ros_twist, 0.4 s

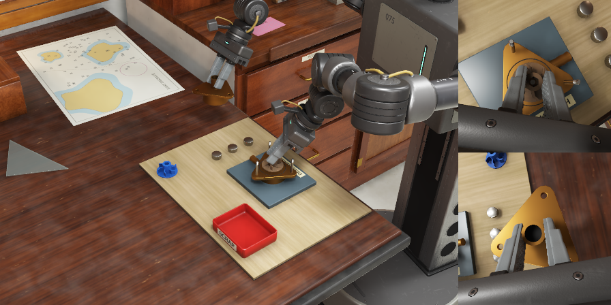R 533 -246 162, 54 12 -83, 20 -98 -1, 23. L 497 11 84, 47 -27 -84, -51 -86 0, 20. Base. Camera 1146 1081 1065, -35 -71 -62, -90 44 1

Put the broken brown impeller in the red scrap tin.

right_twist: {linear: {x: 0.000, y: 0.000, z: 0.000}, angular: {x: 0.00, y: 0.00, z: 0.00}}
right_gripper: {position: 0.000}
left_twist: {linear: {x: 0.000, y: -0.001, z: 0.062}, angular: {x: 0.00, y: 0.00, z: 0.00}}
left_gripper: {position: 0.000}
cmd_vel: {linear: {x: 0.000, y: 0.000}, angular: {z: 0.000}}
